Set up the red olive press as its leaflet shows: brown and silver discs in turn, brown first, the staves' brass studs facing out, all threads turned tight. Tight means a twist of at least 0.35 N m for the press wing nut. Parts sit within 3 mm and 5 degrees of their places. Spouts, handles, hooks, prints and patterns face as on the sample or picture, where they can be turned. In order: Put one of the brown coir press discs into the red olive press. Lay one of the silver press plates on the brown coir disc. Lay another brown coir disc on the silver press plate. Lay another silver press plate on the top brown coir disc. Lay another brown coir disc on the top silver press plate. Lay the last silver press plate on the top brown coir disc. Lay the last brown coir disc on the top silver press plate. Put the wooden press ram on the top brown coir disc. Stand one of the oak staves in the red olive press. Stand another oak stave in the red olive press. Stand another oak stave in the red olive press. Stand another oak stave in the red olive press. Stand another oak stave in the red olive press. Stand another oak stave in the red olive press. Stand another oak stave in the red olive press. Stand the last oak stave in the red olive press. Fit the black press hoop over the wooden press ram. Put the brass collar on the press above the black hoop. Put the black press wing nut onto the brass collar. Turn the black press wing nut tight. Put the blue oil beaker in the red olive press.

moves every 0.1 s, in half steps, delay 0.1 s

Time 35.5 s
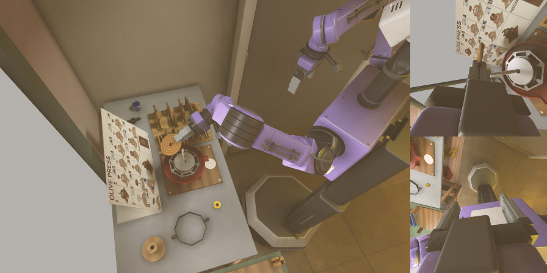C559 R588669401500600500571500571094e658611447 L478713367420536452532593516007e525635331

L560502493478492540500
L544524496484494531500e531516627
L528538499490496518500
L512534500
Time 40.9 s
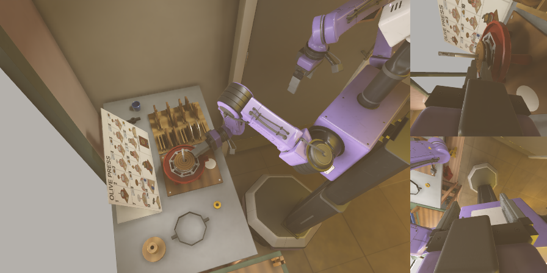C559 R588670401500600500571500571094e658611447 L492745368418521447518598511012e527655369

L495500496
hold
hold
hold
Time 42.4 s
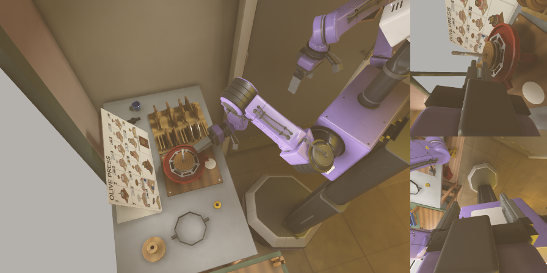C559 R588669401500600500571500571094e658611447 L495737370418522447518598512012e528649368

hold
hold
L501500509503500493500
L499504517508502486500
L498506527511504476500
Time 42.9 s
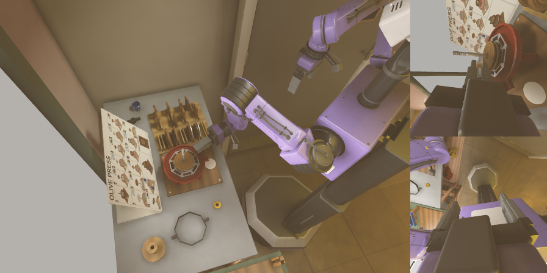C559 R588669401500600500571500571094e658611447 L494737370418522447519598512012e528648367

L498508534514504470500
L498508542518506465500e467496426
L498508549520508461500e465502418
L499508550521508458500e466508417
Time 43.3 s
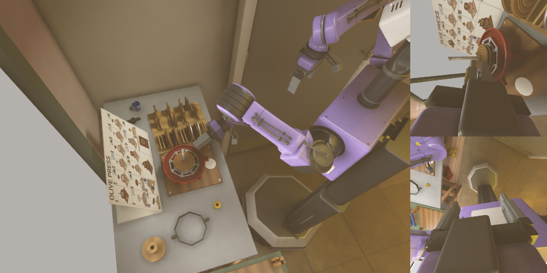C559 R588670401500600500571500571094e658611447 L494738375422539451534592518012e524647359

L499510550522508456512
L500510552522508456500
L501508554522508456500
L501508554523508457500
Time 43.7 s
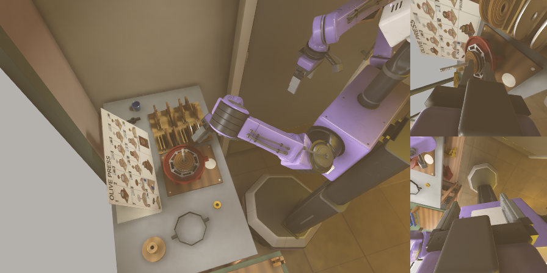C559 R588669401500600500571500571094e658611447 L494740384433563461557578527024e519648346

L503508553523508457500e482528450
L503508553523508457500e484532456
L504508552522508456500
L504506554522508456500
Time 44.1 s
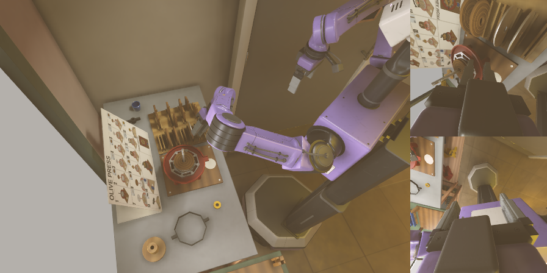C559 R588669401500600500571500571094e658611447 L495741393450582472575557533024e516652337

L504506554522508456500
L505506556522508456500
L505508553522508456500
L506508555523508457500
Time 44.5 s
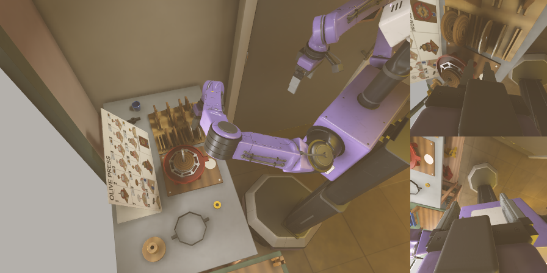C559 R588669401500600500571500571094e658611447 L495742402472595485588532534024e515656334

L506510551522508460500e491540501
L504514540517506468500e493534504
L503520527512504478500e494530506
L501516513507502489500
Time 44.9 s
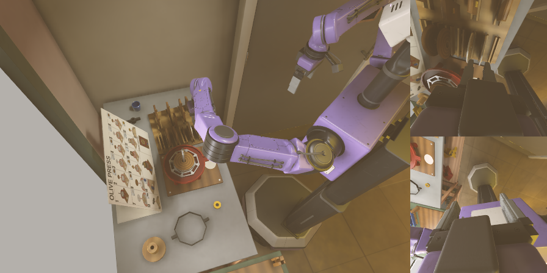C559 R588670401500600500571500571094e658611447 L496744411495600497594506532024e514662334

hold
hold
hold
L502518499
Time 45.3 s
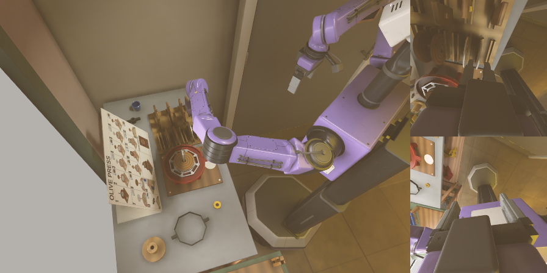C559 R588669401500600500571500571094e658611447 L496746413500600500595500532024e513664335

L502534499
L502548499
L500546500
L500532500
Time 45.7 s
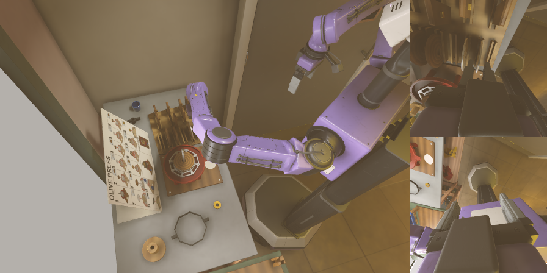C559 R588669401500600500571500571094e658611447 L496752412500600500595500532024e513666336

L500516500
hold
L502500499500500500476
hold
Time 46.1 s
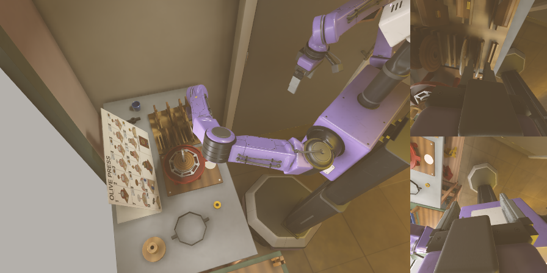C559 R588669401500600500571500571094e658611447 L496755412500600500595500532024e513667337

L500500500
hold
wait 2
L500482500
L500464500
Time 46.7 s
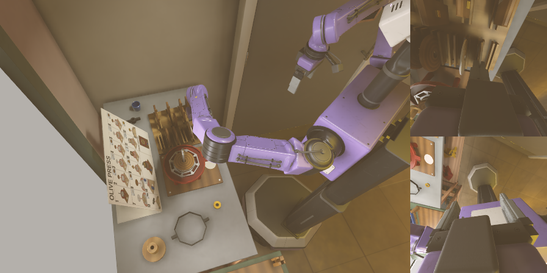C559 R588669401500600500571500571094e658611447 L496755412500600500595500532003e513667337

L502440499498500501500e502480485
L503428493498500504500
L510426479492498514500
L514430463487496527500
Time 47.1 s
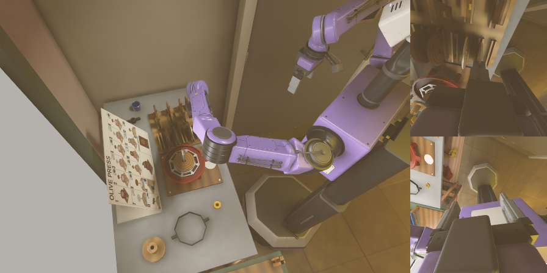C559 R588670401500600500571500571094e658611447 L497747412499600500595501532003e513664335

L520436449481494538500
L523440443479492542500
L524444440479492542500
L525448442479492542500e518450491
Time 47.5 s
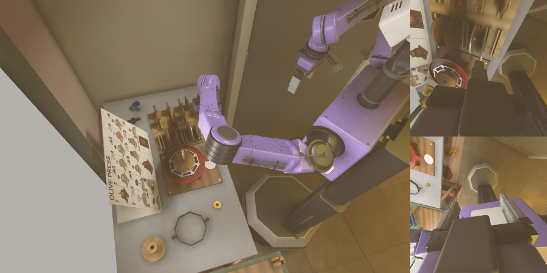C559 R588669401500600500571500571094e658611447 L499736405481598491592520533000e515655330

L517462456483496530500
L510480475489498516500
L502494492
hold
